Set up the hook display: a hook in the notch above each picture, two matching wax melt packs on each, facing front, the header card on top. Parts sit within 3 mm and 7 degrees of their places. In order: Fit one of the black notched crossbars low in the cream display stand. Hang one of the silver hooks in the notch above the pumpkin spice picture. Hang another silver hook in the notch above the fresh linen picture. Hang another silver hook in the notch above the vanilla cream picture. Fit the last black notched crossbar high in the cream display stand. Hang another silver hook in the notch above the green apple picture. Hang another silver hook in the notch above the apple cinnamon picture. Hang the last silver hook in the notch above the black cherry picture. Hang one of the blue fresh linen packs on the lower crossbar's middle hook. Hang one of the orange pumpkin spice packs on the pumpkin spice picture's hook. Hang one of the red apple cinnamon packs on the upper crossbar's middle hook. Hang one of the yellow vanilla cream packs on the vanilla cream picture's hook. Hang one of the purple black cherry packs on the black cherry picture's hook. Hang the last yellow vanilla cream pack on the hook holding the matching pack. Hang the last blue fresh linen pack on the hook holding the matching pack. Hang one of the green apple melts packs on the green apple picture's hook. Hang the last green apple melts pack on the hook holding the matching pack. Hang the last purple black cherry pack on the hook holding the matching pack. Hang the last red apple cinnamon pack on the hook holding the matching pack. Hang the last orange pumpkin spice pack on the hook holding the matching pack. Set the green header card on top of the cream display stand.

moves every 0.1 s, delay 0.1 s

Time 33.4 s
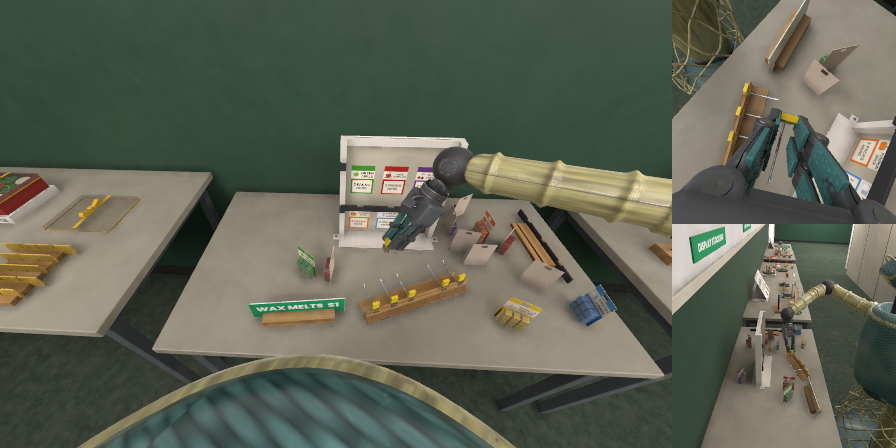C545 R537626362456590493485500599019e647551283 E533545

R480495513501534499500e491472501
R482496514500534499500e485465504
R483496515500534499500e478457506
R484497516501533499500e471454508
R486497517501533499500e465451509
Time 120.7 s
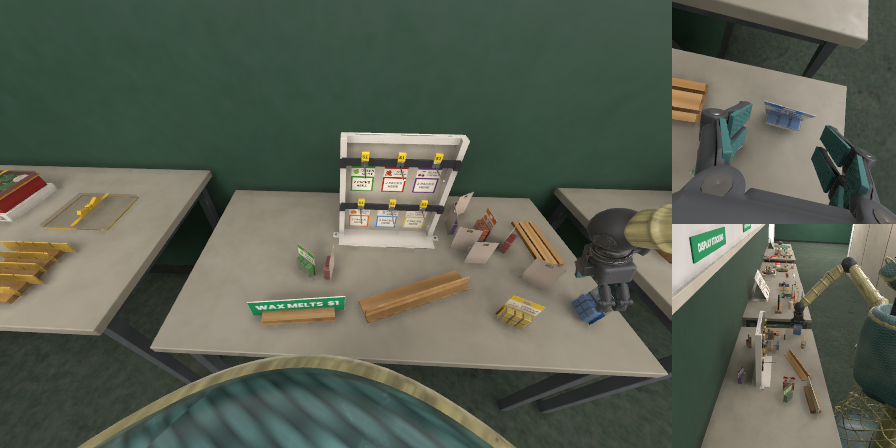C545 R667644333545589493485500401087e648508250 E533545

R508517499
R511523498e507515506
R512523498e507516506
R509518498e505512505
R504510499e503507503
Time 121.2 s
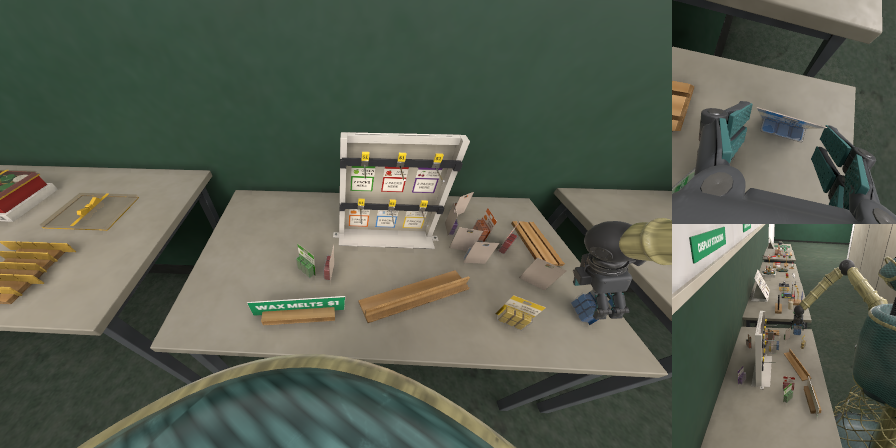C545 R672654332545589493485500401087e650514253 E533545

R501504499500500499500e502503501
hold
hold
R500499500500500500482
hold
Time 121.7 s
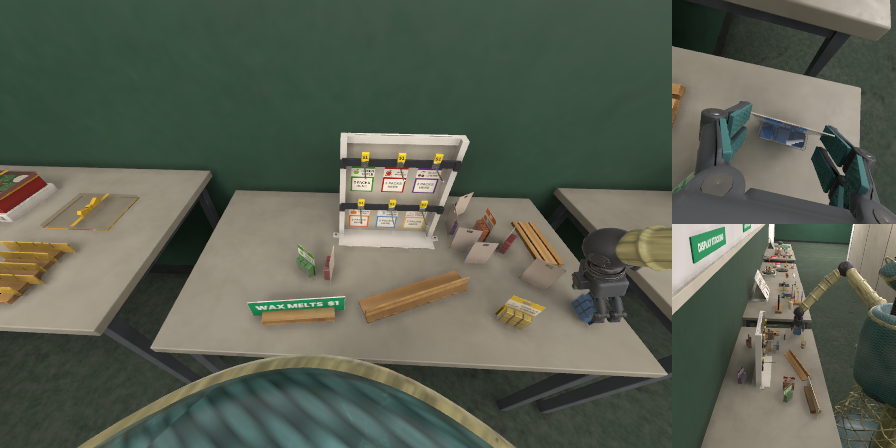C545 R673657331545589493485500401087e651516254 E533545

hold
hold
R499497500
R499486500
R496474501
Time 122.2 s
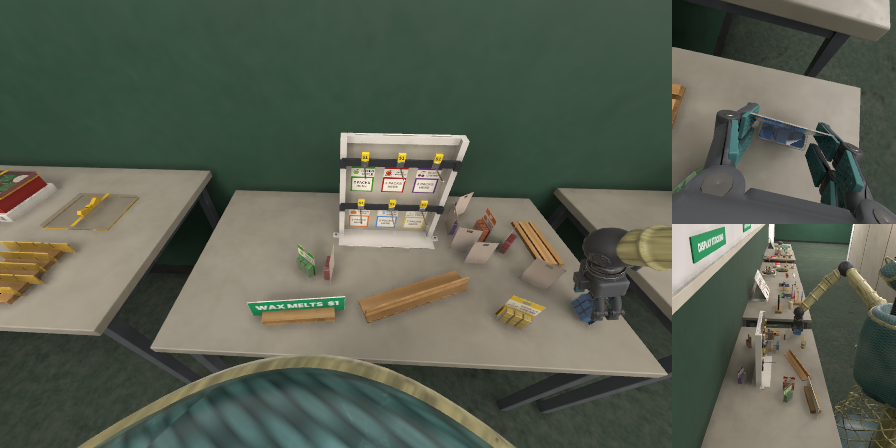C545 R673656331545589493485500401072e651515254 E533545

R488463503e493480487
R480458505500499500500e490477487
R473458506500497500500e486474490
R465461506500495500500e484474493
R459466507499493500500e483477496
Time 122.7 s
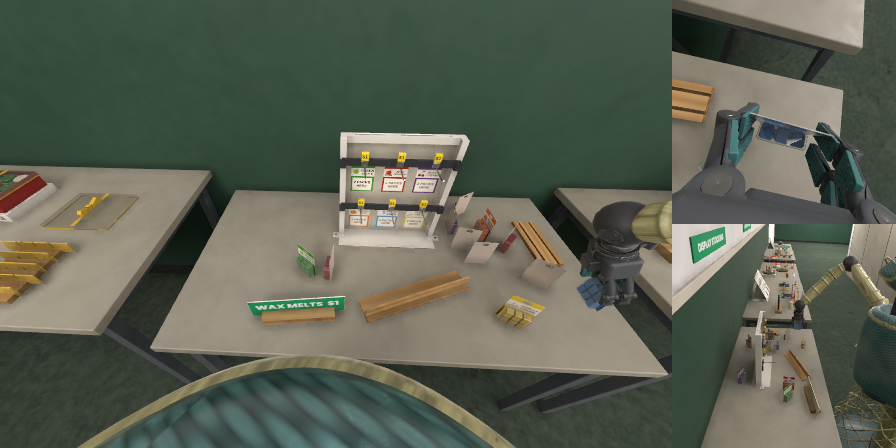C545 R663635333545589495488500401072e644501247 E533545

R455473507499491500500e483479499
R452480507500489499500e483482503
R449485508500487499500e483484505
R448492507499485500500e483487508
R447496507499484500500e484489511
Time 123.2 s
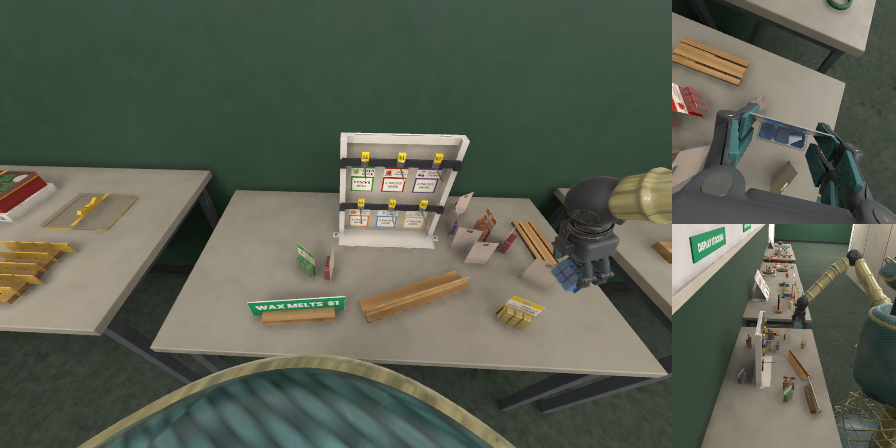C545 R640623337547588503507500400072e637492248 E533545

R447500507500484500500e484492514
R447504507500484500500e484494516
R447507506500483500500e484497518
R447509506500483500500e485498520
R447510507500482500500e484500522
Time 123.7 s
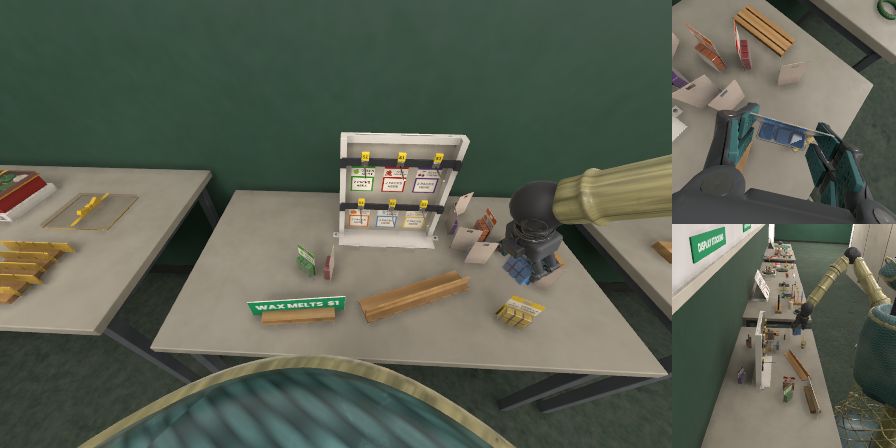C545 R611623341544588517537499407072e627487256 E533545

R448512508500482500500e484502524
R450512509501482500500e484503524
R452511510501481501500e484504523
R453511511500481501500e485506523
R455511512500481500500e486508523
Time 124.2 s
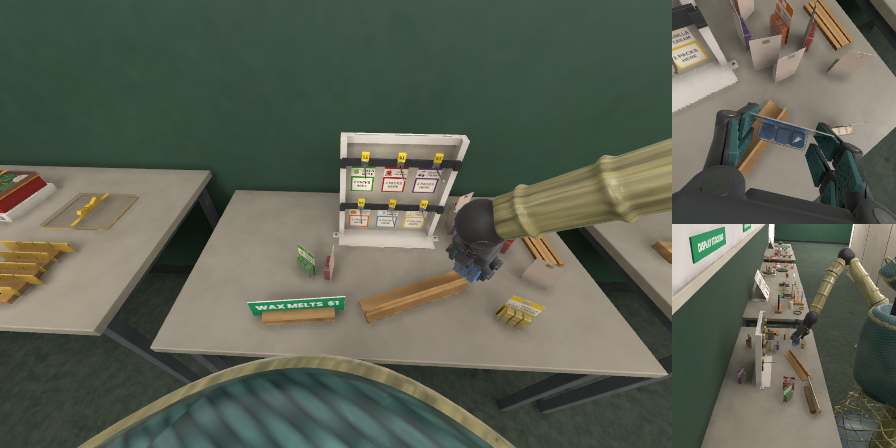C545 R580630346535588533569500428072e615489272 E533545

R457511514501481500500e487509522
R461511516501482500500e488510521
R464510518500482500500
R467510520500481500500
R470509522501481501500
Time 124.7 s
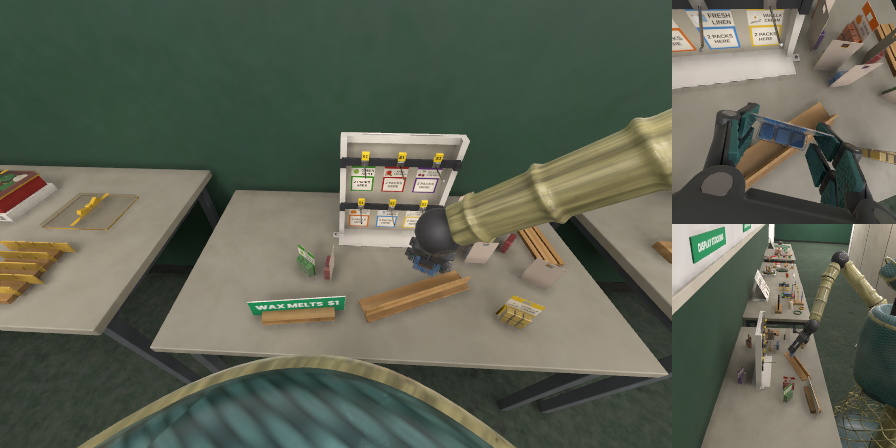C545 R557636354522587544590499456072e607494284 E533545

R473509523501481501500
R478509525501481501500
R483508528501483500500
R489507529501487500500
R494506527500491501500
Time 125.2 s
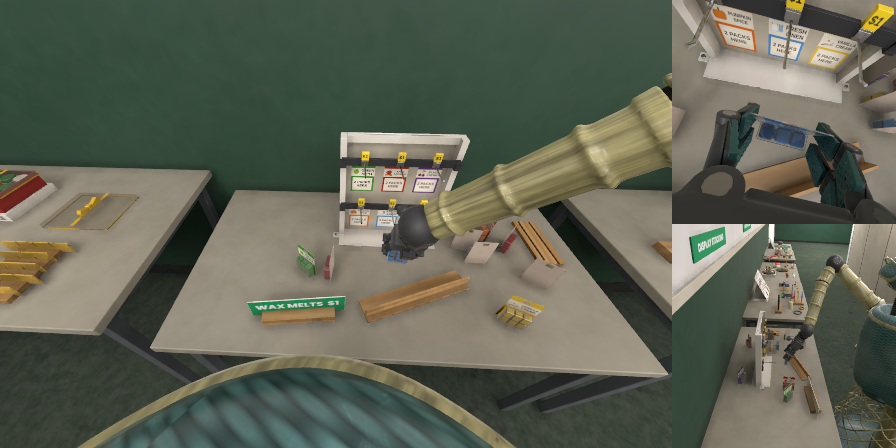C545 R544641368506587550599500489072e603500292 E533545

R499504522500495501500
R501501515
R501500507
hold
hold
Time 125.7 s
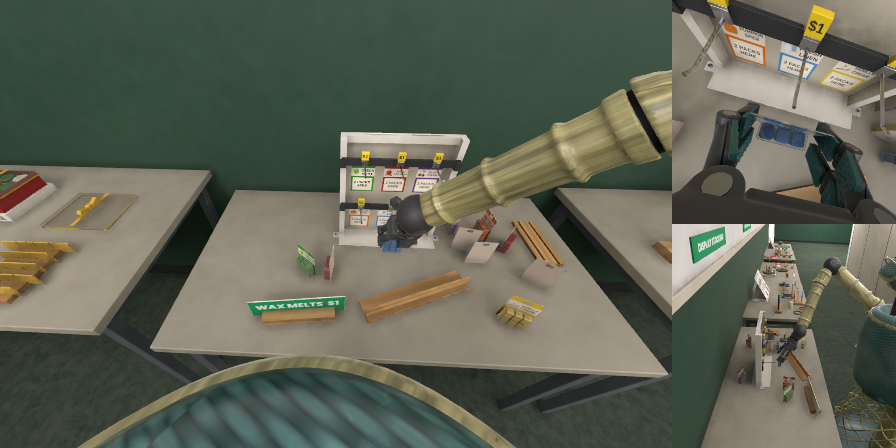C545 R544642377502587550600500495072e602502295 E533545

R499500506
R499501513
R499504516501500500500
R500505517502500500500
R502503520503500499500
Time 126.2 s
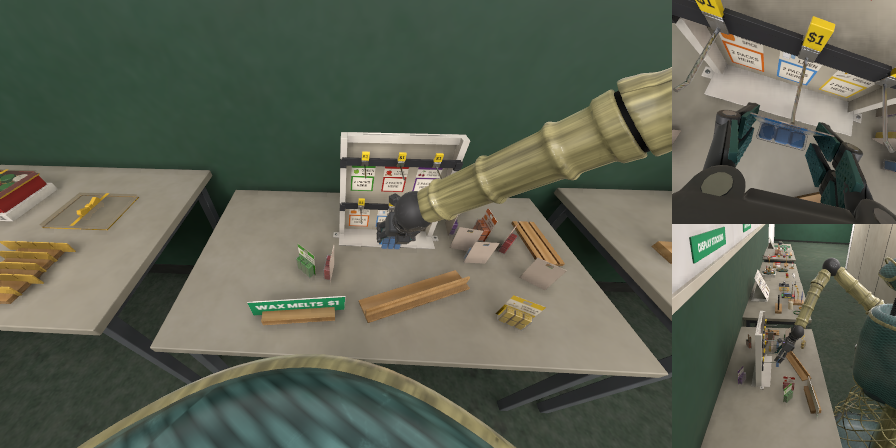C545 R543643381502587550600501495072e601503297 E533545

R501501523503500499500
R500501525503500500500
R501501524504500500500
R501502517504500500500
R500503510
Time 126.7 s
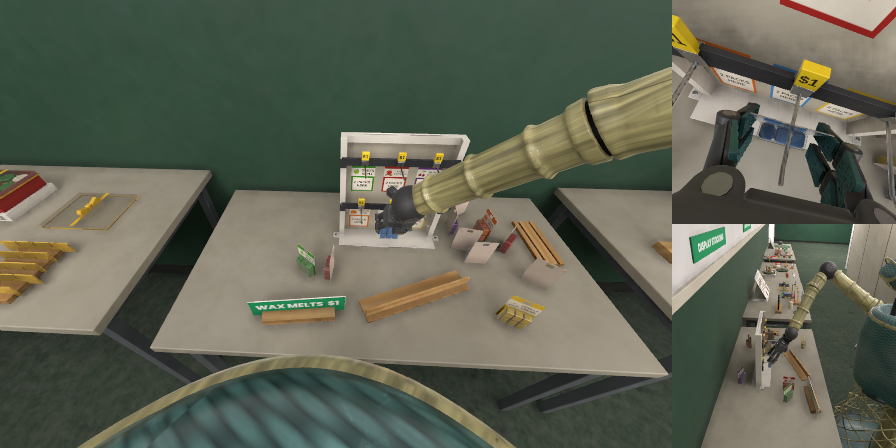C545 R544645394502584555600500495072e599509301 E533545

R500502504
R500500501501500500500
hold
hold
hold
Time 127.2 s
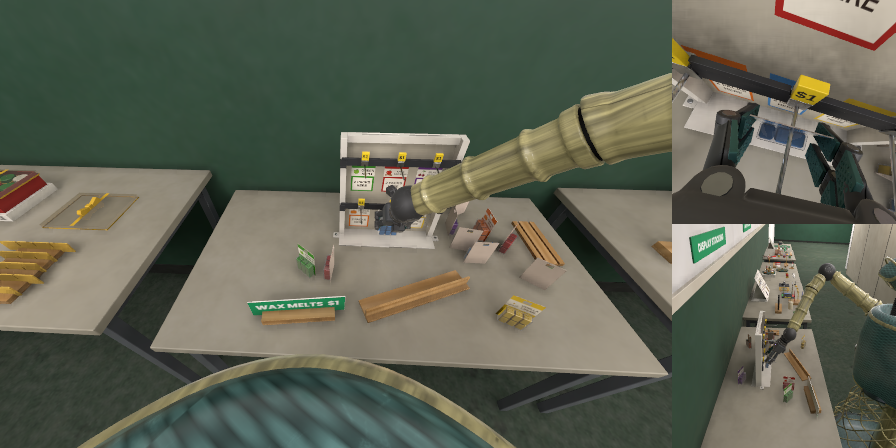C545 R544645396502582557600500495072e600511302 E533545

R500500499500500500508
hold
hold
R500500500
R500499499
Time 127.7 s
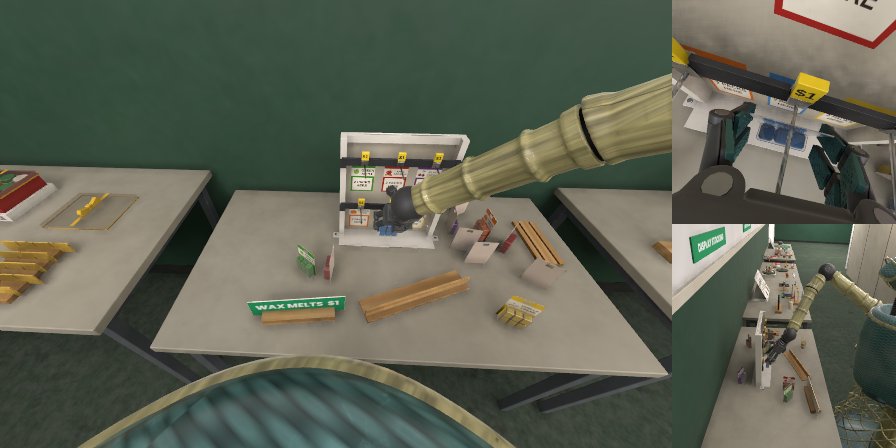C545 R544645396502582557600500495080e600511302 E533545

R500491493
R499482486
R499476474
R500474465500501500500
R507475467500504500500
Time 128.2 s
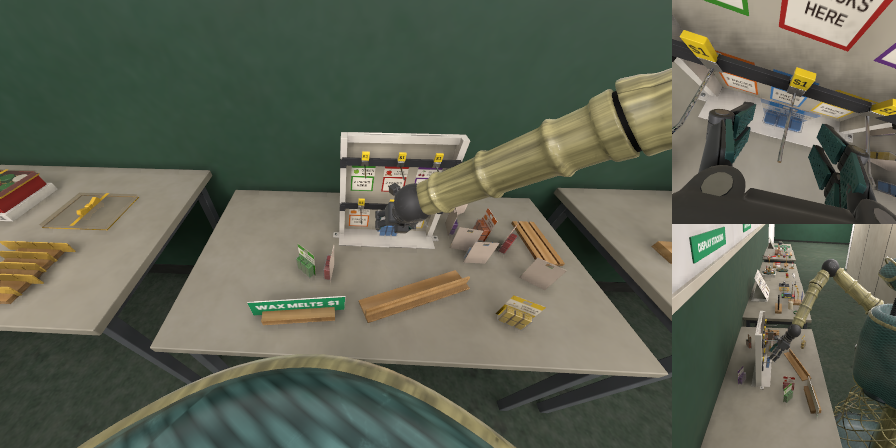C545 R544637388502582557600500495080e602505297 E533545

R516477472500507500507
R526477477500510500500
R537475480500513500500
R545477487500515501500
R550482494499516501500
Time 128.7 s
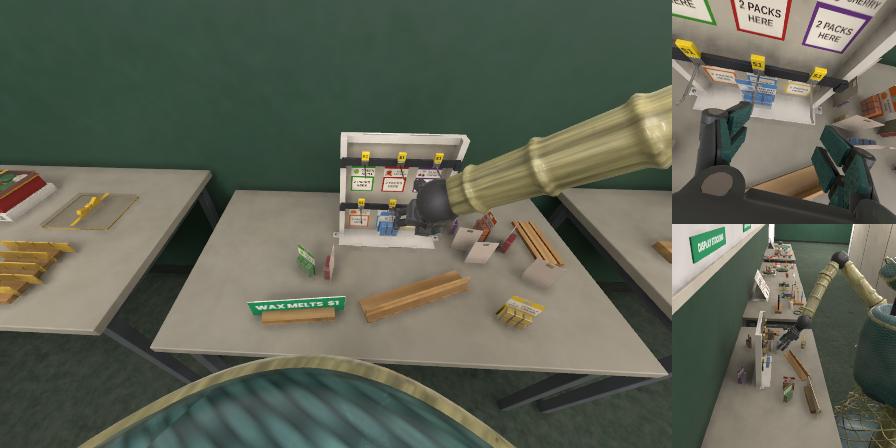C545 R558624374512581557597501478087e609492281 E533545

R552488503497515501500
R552491510497514501500
R551495515497514501500
R551499519497513501500
R549502522497512502500e513513504
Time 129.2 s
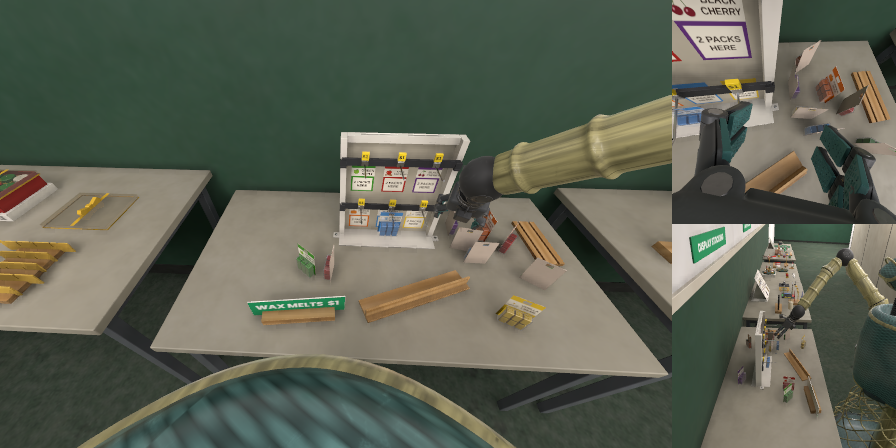C545 R586619378524584548588502452087e615489272 E533545

R547504523497513502500e514517507
R546506524497516502500e510520513
R544508527497518503500e506522518
R541512528497522503500e501525525
R536516529497527503500e495529532
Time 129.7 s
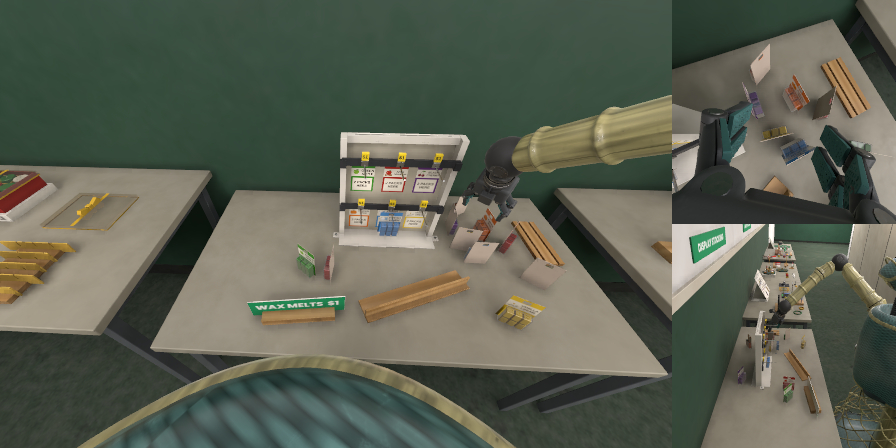C545 R615623393533589531566502425087e622502280 E533545

R527519527497530503500e489531536
R518521525498531503500e485532537
R508521521499531502500e482531536
R502521517499529502500e481530534
R499520512499523501500e485525525
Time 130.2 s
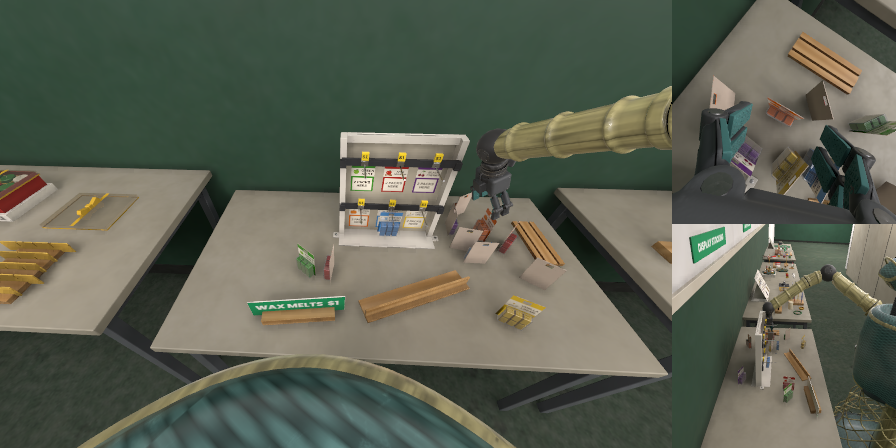C545 R624634404537592507519500402087e617517296 E533545

R500519508500516500500e491522518
R502516504501508500500
R503513501
R502506500500500500500
hold
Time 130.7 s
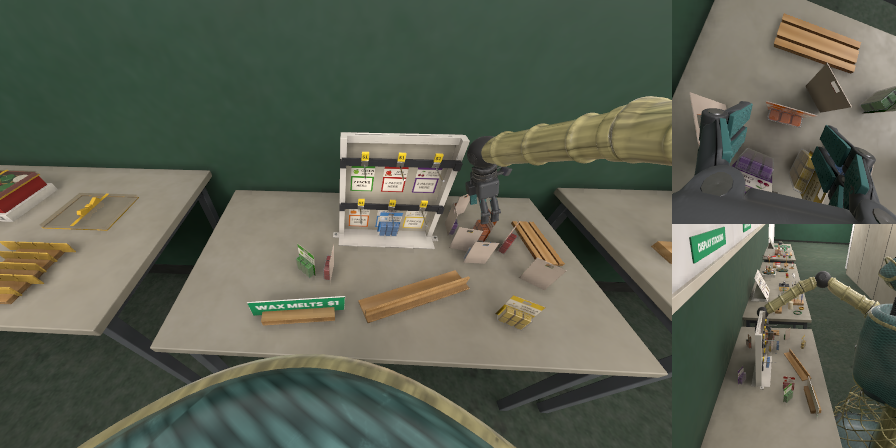C545 R625643407537593499498500400087e613527305 E533545

hold
hold
R504509499
R508518499
R511525498
R512525499e506516503
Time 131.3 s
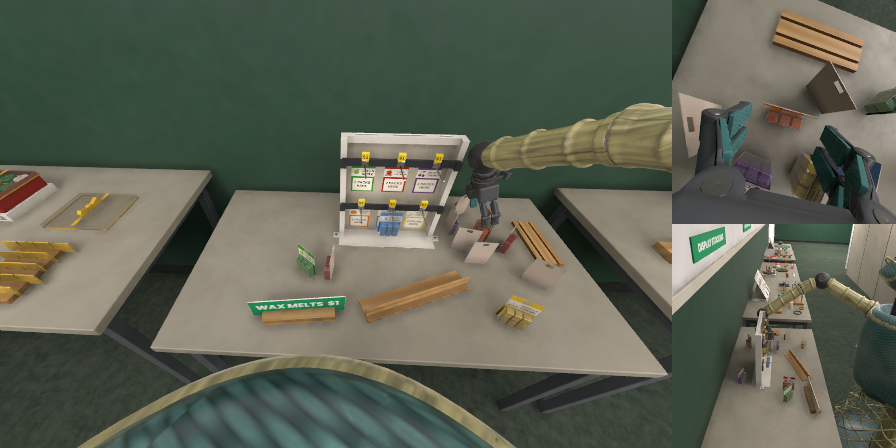C545 R627647407537593499498500400087e613530305 E533545

R509520499e506514502
R505513499e503508501
R501506499e501503500
hold
R500499500
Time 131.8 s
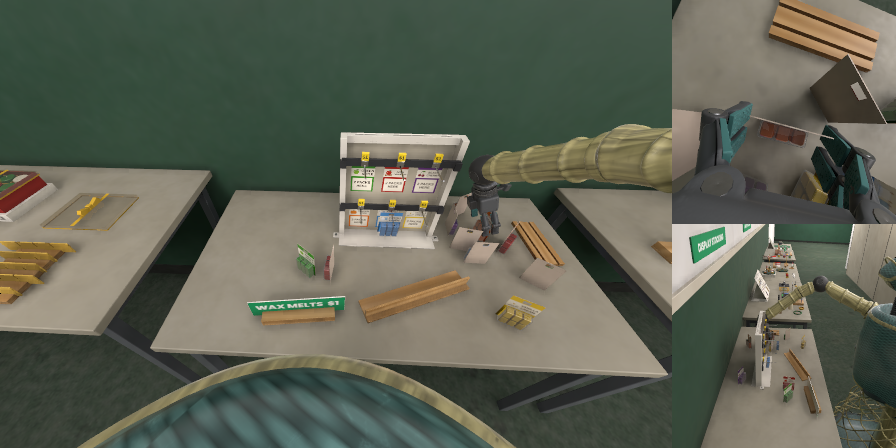C545 R631656406537593499498500400087e615536306 E533545

R500500500500499500482
R500500500
hold
hold
R500498500
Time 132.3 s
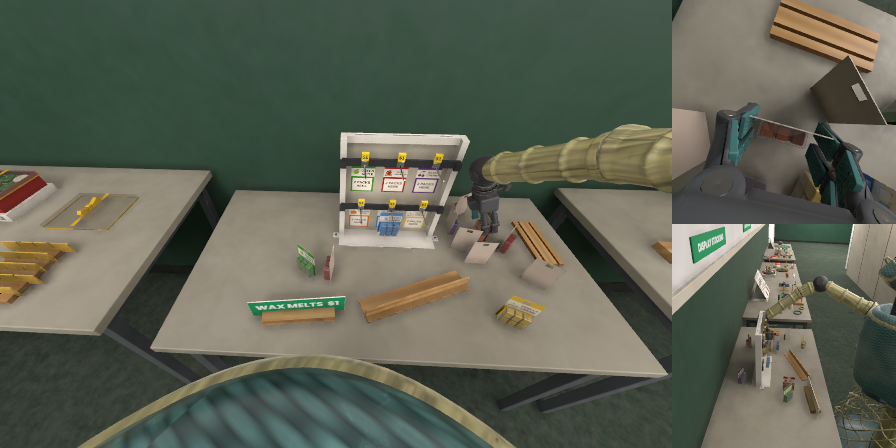C545 R631656406537593500499500400072e615536306 E533545

R499488500
R498476500501499500500
R495465501502494500500e502476488
R492458501502488499500e505471483
R488460498502484500500e506469480
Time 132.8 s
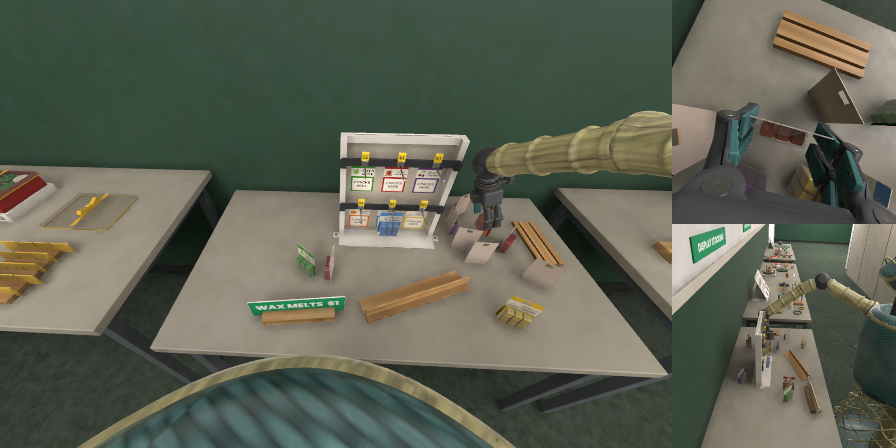C545 R629645407537593504506502400072e616525301 E533545

R484465495502483500500e506469478
R481470491502482500500e507471476
R479475487502482500500e509473475
R477480483502482500500
R476484480502481500500
